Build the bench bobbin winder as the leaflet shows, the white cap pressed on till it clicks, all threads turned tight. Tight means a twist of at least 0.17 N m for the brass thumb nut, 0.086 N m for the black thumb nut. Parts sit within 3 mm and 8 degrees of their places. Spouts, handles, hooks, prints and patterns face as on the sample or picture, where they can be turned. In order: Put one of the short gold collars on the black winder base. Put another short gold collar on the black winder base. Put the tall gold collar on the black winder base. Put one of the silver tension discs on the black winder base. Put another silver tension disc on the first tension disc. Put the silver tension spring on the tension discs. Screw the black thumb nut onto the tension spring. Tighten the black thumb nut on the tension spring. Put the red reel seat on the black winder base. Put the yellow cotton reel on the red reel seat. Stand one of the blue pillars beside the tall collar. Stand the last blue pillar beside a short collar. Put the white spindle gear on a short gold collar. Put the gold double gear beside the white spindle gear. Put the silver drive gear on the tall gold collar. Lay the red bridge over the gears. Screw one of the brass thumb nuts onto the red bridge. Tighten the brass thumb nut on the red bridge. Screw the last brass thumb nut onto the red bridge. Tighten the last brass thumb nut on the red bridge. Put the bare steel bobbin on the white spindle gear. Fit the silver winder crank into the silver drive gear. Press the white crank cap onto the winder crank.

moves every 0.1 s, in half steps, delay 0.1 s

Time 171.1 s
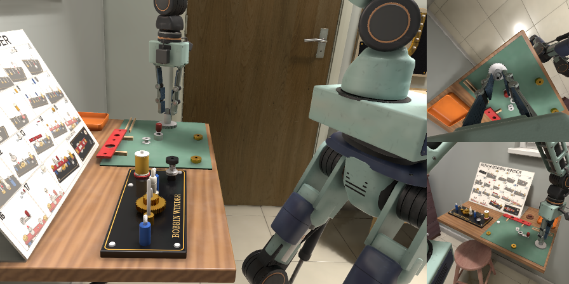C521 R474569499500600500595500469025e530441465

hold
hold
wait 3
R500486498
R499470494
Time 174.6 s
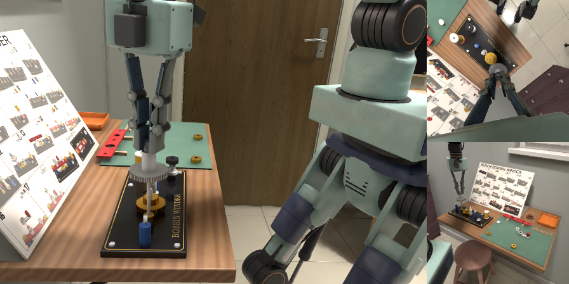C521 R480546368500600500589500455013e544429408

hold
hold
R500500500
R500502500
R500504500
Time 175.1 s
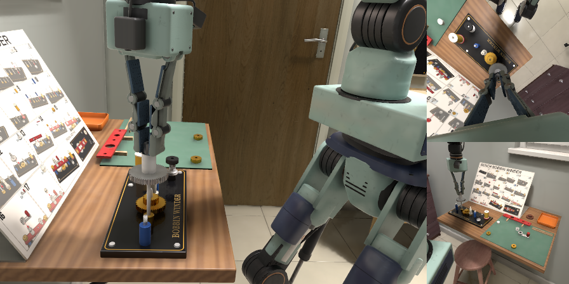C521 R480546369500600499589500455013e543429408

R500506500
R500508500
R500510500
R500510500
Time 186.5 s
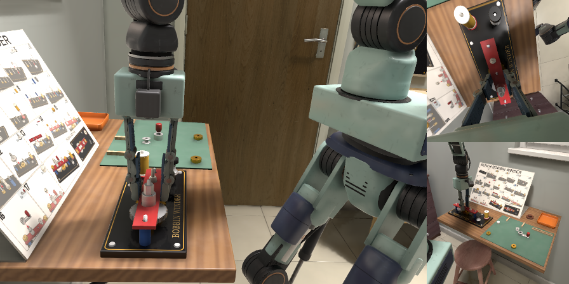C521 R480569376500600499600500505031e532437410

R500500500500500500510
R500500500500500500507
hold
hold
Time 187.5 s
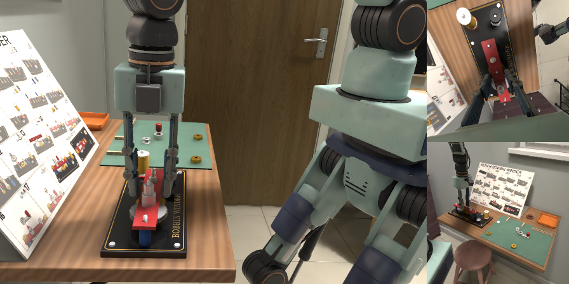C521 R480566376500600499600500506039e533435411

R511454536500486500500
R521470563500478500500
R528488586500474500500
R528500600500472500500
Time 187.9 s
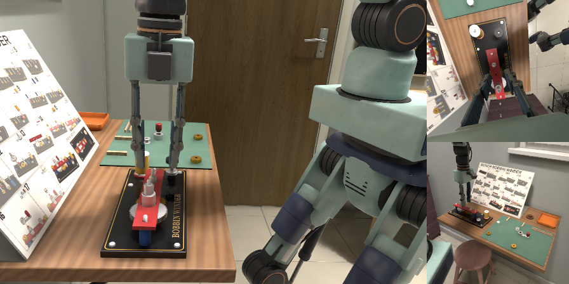C521 R482557384499600499599501516039e539428418

R531510606502470498500
R532514608502468498500
R533516605500468500500
R533518605500468500500
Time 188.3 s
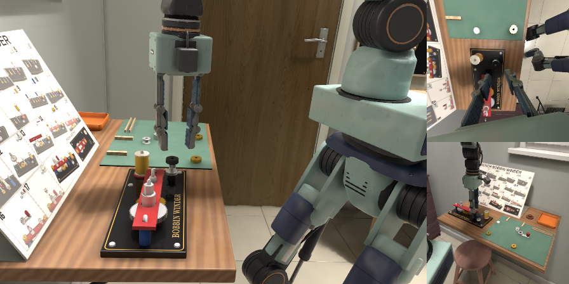C521 R488558407499600499593501538039e544424429

R530526600502470500500
R526536591502470500500
R522546571502474500500
R513548546502480500500
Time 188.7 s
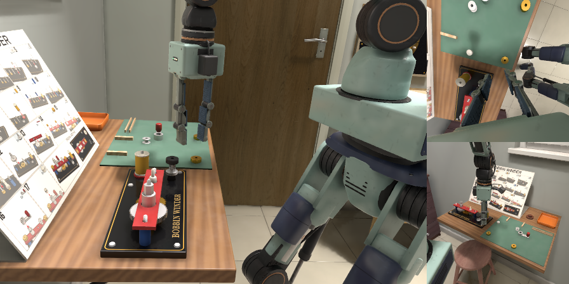C521 R495564429499600499581501558039e546423440

R507540523502486500500
R502526510500492500500
R501512504500496500500
R500504500
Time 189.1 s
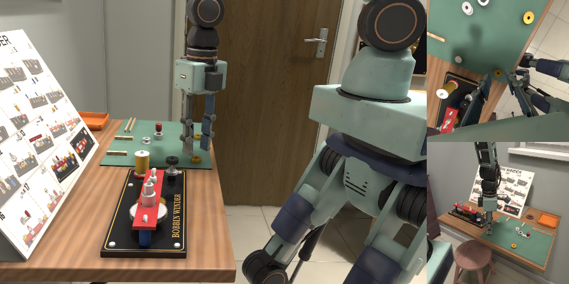C521 R497573436499600499574501567039e540427444

hold
hold
R500512500
R500524498
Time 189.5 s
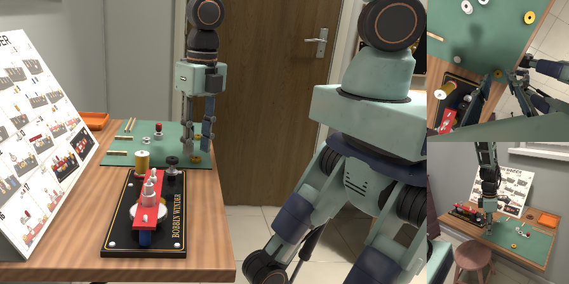C521 R497573436499600499573501568039e540427444

R498526498
R500518500
R500508500
hold
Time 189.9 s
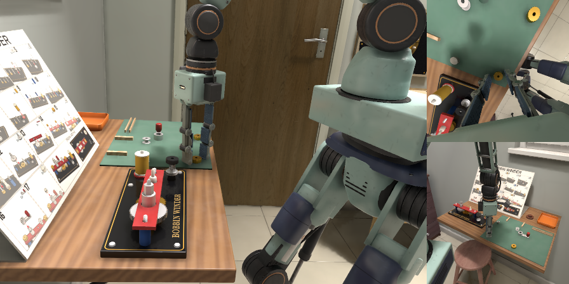C521 R496578435499600499574501568039e536430444

hold
R500500500502500500481
hold
R500500500500500500500
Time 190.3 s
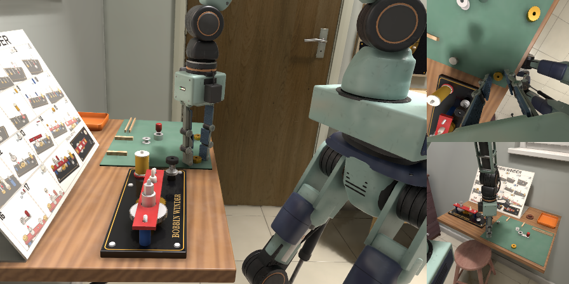C521 R497578435500600500574500568032e536430443

hold
hold
hold
R500486500500498500500
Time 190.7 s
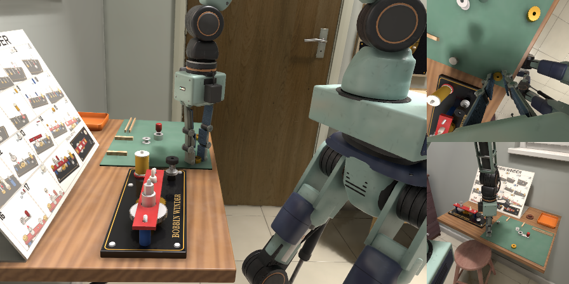C521 R497578435499600500574500568023e536430443

R500466500500494500500
R499438494500484500500
R496418482500476500500
R493410465500470498500
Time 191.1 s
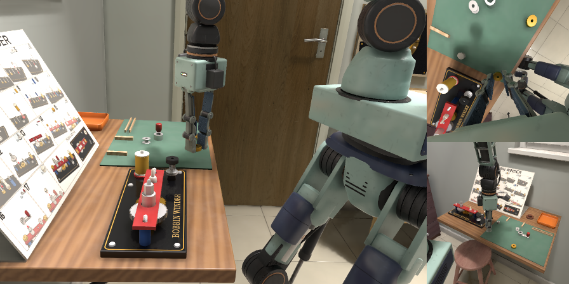C521 R496568434499600500568501574023e542426444

R487414445500468498500
R482436422500466498500
R479458404500466500500
R477480395500466500500
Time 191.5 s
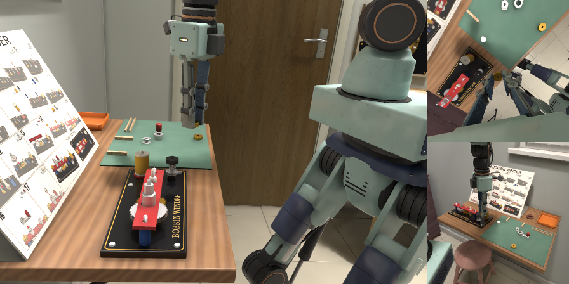C521 R494552421500600500548500588023e553420441

R476494391498466500500
R476500393498468500500
R476502391498468500500
R476502391498466500500
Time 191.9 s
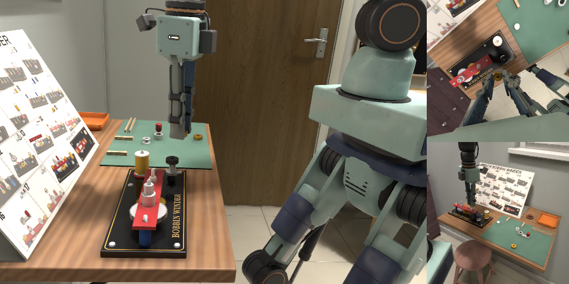C521 R489550397500600500524500597023e546423434

R476502393498466500500
R476502393498468500500e458532453
R477506395498468500500
R478518402498468502500
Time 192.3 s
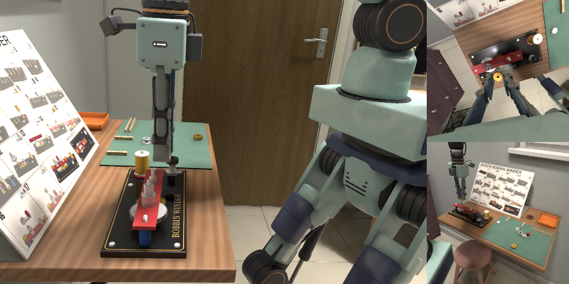C521 R484551373500600500499500600023e536430425

R481528416498472502500
R489540447498480500500
R495548476498488500500
R497540495498494502500
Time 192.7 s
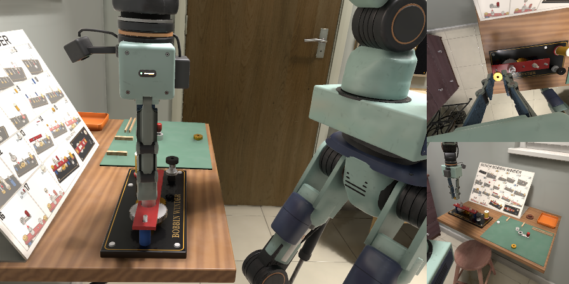C521 R481558357500600500480500598023e527439416

R500528498
R500512500
hold
hold
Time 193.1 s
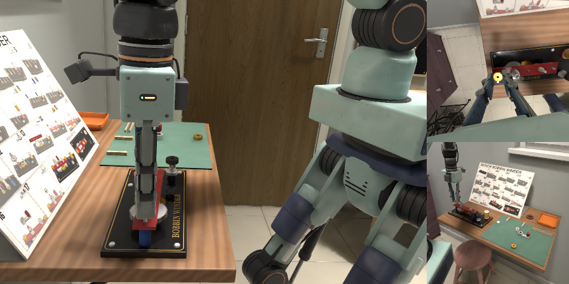C521 R481563357499600500478500598023e524442414

hold
R500500500
R500502500
hold
R500504500
R500508500
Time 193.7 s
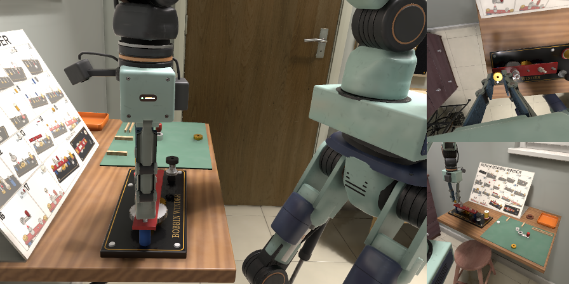C521 R481563357499600499479500598023e524442414

R500508500
R500508500
R500508500
R500508500
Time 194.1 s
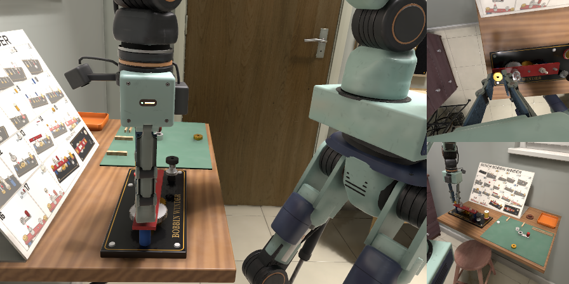C521 R481565357499600499479500598023e524443414

hold
R500500500
hold
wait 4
R500500500500542500500
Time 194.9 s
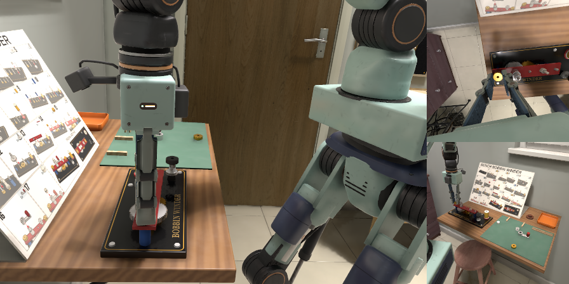C521 R481566357499600499479500598023e524443413

R500500502500586500500
R500500500502602500500
R500500500502604500500
R500500500502602500500
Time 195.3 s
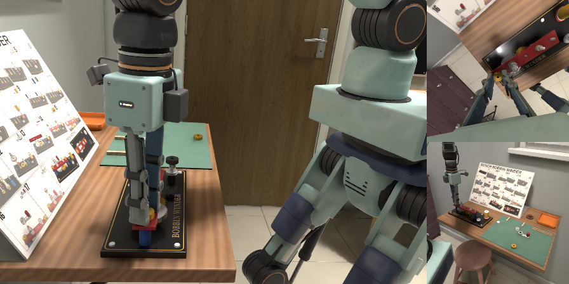C521 R481566357500600500538500592023e526442410

R500500500502602502500
R500500500502602502500
R500500500500602500500
R500500500500602500500
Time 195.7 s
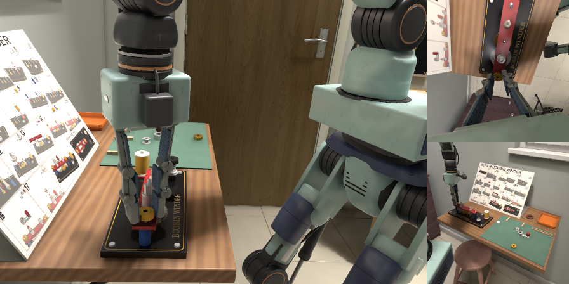C521 R481566357500600500592500539023e531440403

R500500500502602502500
R500500500502602502500
R500500500500602502500
R500500500500602502500
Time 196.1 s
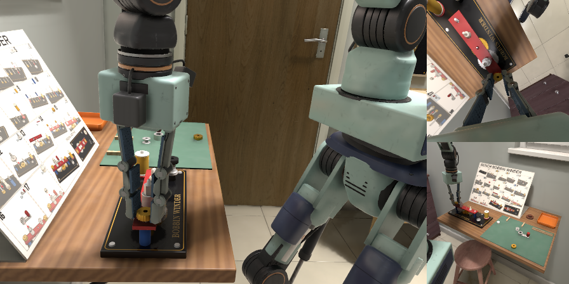C521 R481566357500600500593500463023e535440397

R500500500500602500500
R500502500500602500500
R500502500500604502500
R500502500500604502500
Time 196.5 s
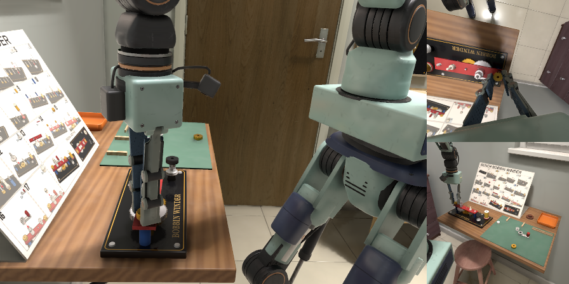C521 R481566357500600500541500409023e539440392

R498502500500602500500
R498502500502602500500
R498502500502604502500
R498502500500602502500
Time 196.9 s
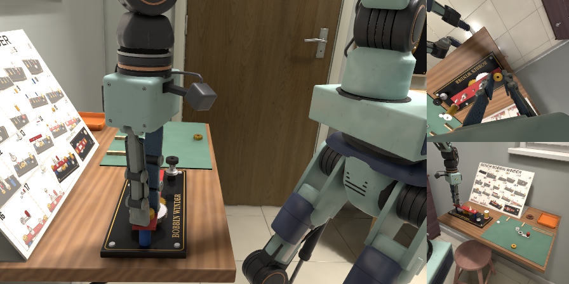C521 R481566357500600500464500407023e543441386

R498502500500602502500e522512467
R498502500500602502500
R498502500502602502500
R498502500500602502500
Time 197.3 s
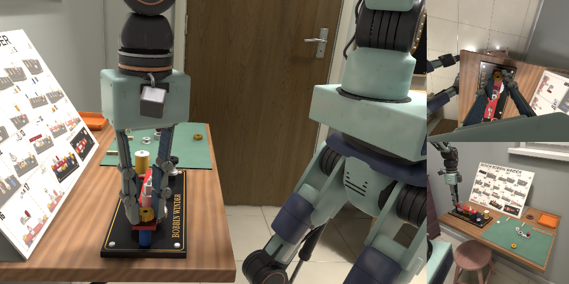C521 R481566357500600500409500458023e547443380

R498502500500602502500
R498502500500602502500
R498502502502602500500
R498502502502604500500
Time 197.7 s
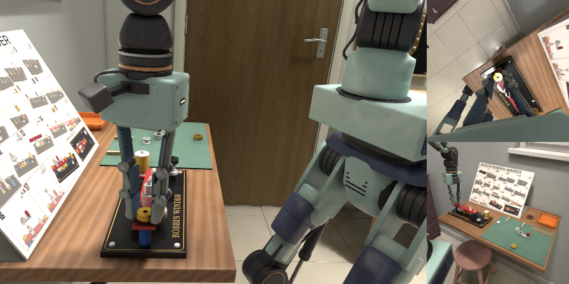C521 R481566357500600500406500534023e552446374

R498502502502604502500
R498502502502604502500
R498502502502594502500
R498502502500558502500
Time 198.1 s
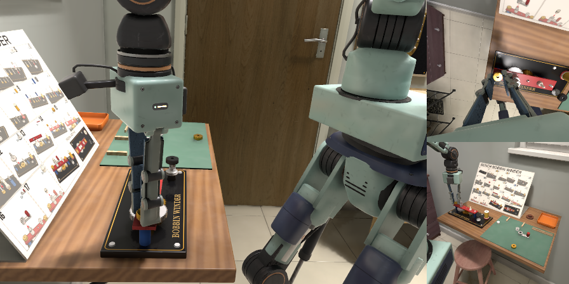C521 R481566357500600500456500590023e555450368

R498502502500520502500
hold
R498502500502500500500
hold
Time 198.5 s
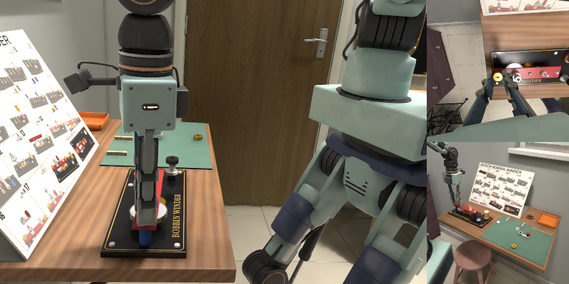C521 R481566357500600500473500596023e557452366

hold
R498502502500454500510e495494507
R498502502500410500505
R500502502500394500500
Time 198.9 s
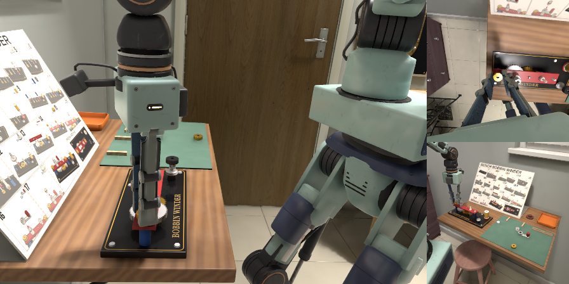C521 R481566357500600500453500588028e556452366

R502500500498390500500
R502500500500394498500
R500498500500394498500
R500498498500392500500
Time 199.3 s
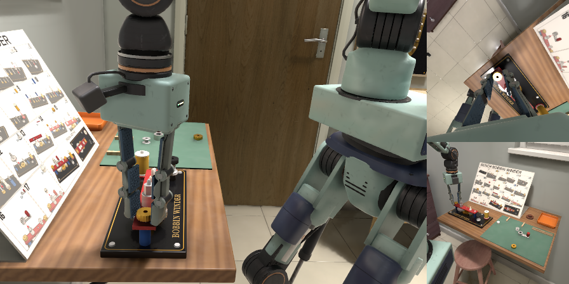C521 R481567357500600500403500526028e552447373

R500500500498394500500
R500500500500392500500
R500500500500394500500
R502500498500394498500
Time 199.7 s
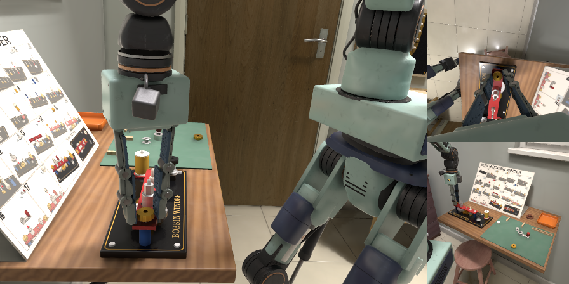C521 R481566357500600500415500448028e548443379

R500500500500394498500
R498500500500394500500
R500498500498396500500
R502500500500394498500
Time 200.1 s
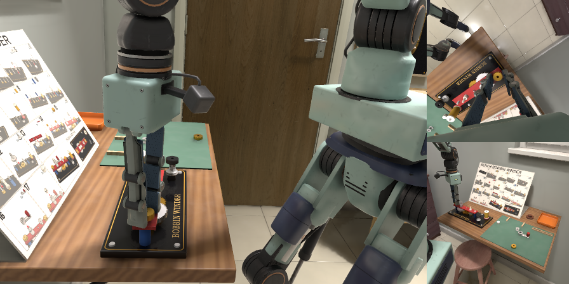C521 R481566357499600500479500402028e543441385

R500500500500394498500e484496522
R500500500500396500500
R500500500500396500500
R500500500500394498500
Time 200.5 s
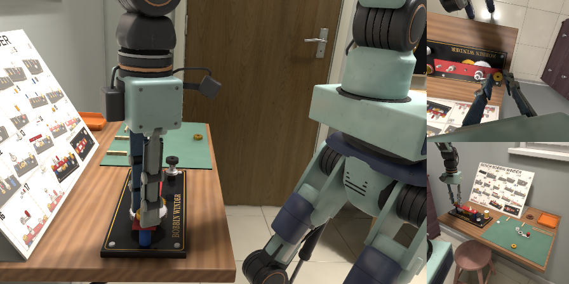C521 R481566357500600500555500417028e539440391

R500500500500394498500
R500500502498392500500
R500500502498394500500
R500500500500394500500
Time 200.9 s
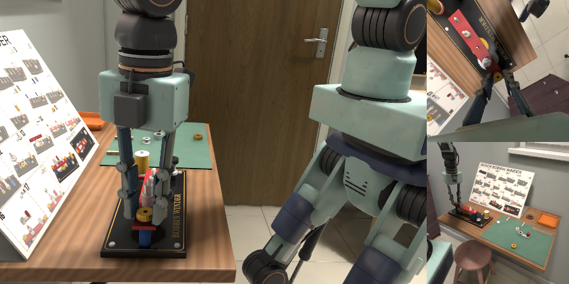C521 R481566357500600500598500483028e535440397

R500500498500394500500
R500500500500396500500
R500500502500394500500
R500500500500394498500
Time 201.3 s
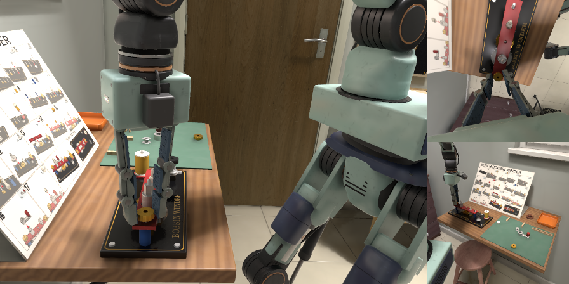C521 R481566357499600500581501559028e530440404

R500500500500394498500
R500500500500394500500
R500500500500394500500
R500500500500396500500
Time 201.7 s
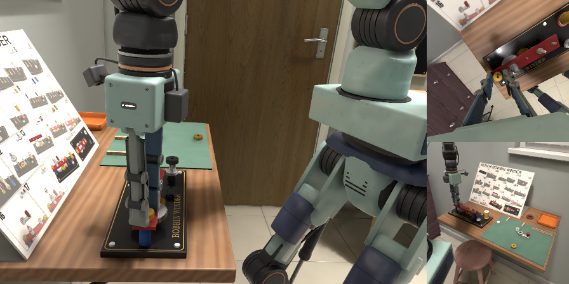C521 R481566357500600500513500599028e526442410

R500500500500396498500
R500500500500394498500
R498502500498400500500
R500500500498438500500
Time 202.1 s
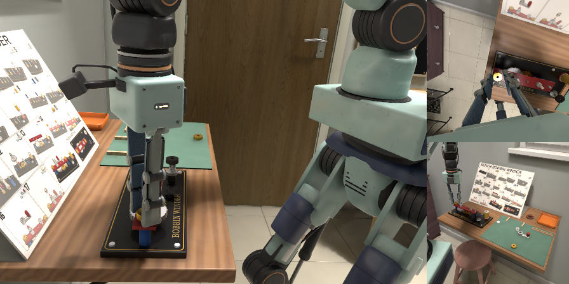C521 R480566357500600500438500579028e521445416

hold
R500500500500498500500
hold
R500500500500508500490
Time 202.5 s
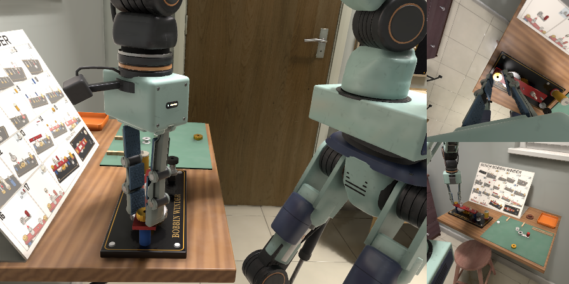C521 R481566357500600500425500566028e519446419

R500500500500544500500
R500500500500584500500
R498500500500604500500
R498500500502608500500
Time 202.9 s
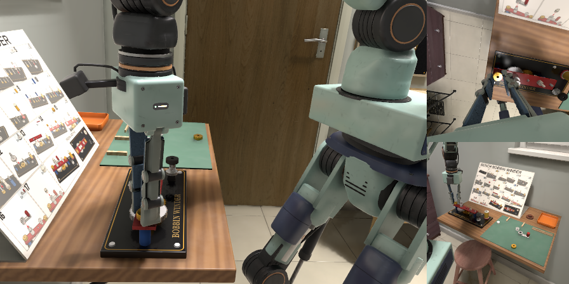C521 R481566357500600499460501591024e521445416

R498500500502606500500
R498500502502608502500
R500500502502606502500
R500500502502606502500
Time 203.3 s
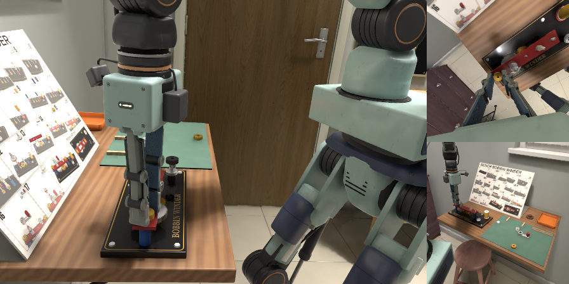C521 R481566357500600499538500592024e525442410

R500500502502606502500
R500500502502606500500e525492464
R500500502500608500500
R500500502502606500500
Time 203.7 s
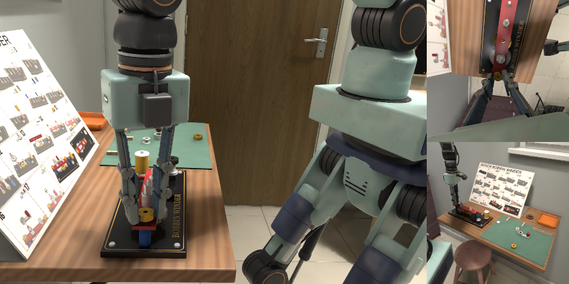C521 R481566357500600499593500536024e530440404

R500500502502606500500
R500500502502608502500
R500500502502608502500
R500502500502606500500
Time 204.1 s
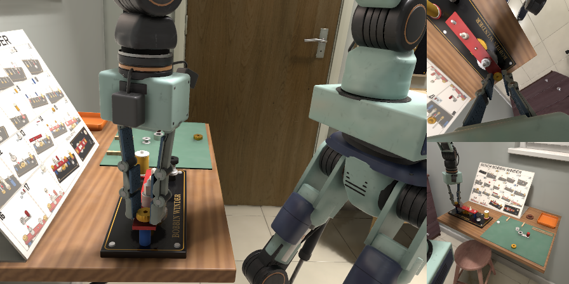C521 R481566357500600500591500458024e535439397

R500502500500606500500
R500502500500606500500
R500502500502606500500
R500502500502608500500
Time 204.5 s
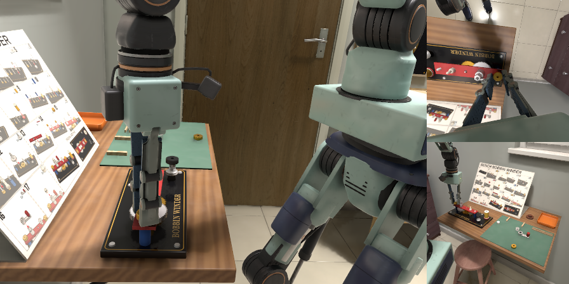C521 R481566357500600499532499405024e539440391

R500502500500606502500
R500502500500606502500
R498502500502606500500
R498502500502606500500
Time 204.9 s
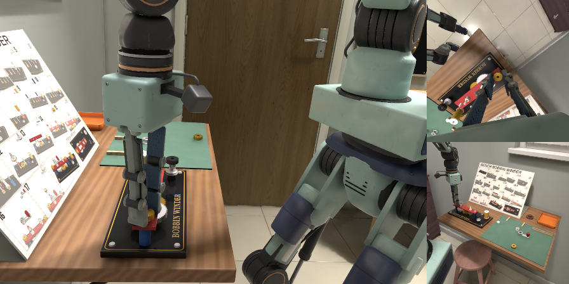C521 R481566357500600499454499411024e544441385

R498502500502606502500
R498500500500606502500
R498502500500606502500
R498502500500606502500
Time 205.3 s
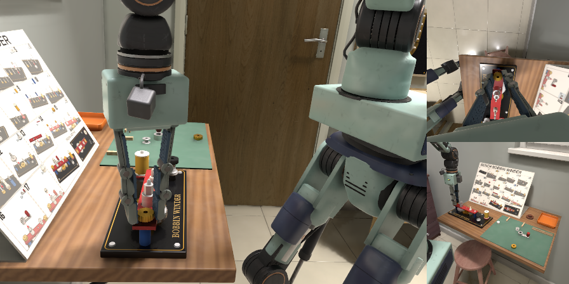C521 R481566357500600500404500471024e548444379

R498502500502608502500
R498502500502608500500
R498502502500606502500e524522467
R498502502500604502500
